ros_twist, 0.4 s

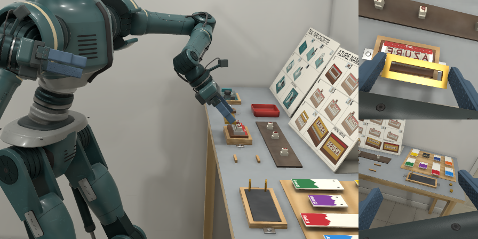R 290 -345 315, 82 52 -24, 57 -72 39, 110. L 436 238 82, 61 25 -75, 39 -92 0, 91. Base. Camera 930 -1292 554, -38 88 -29, 91 40 3

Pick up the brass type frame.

right_twist: {linear: {x: 0.000, y: 0.000, z: 0.000}, angular: {x: 0.00, y: 0.00, z: 0.00}}
right_gripper: {position: 0.110}
left_twist: {linear: {x: -0.003, y: 0.002, z: -0.004}, angular: {x: 0.00, y: -0.01, z: 0.03}}
left_gripper: {position: 0.079}
cmd_vel: {linear: {x: 0.000, y: 0.000}, angular: {z: 0.000}}
